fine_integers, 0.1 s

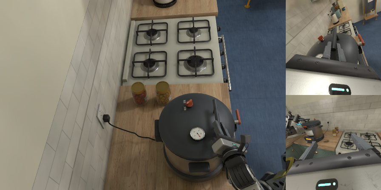R 427 -333 365, 41 91 -7, 91 -40 12, 110. L 295 409 359, 83 -51 -22, -52 -58 -63, 16. Camera 33 830 1235, 52 -29 -80, -65 -75 -14
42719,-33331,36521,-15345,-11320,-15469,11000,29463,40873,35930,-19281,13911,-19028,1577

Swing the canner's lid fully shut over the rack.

42718,-33337,36530,-15346,-11320,-15471,11000,29462,40870,35929,-19282,13891,-19033,3477
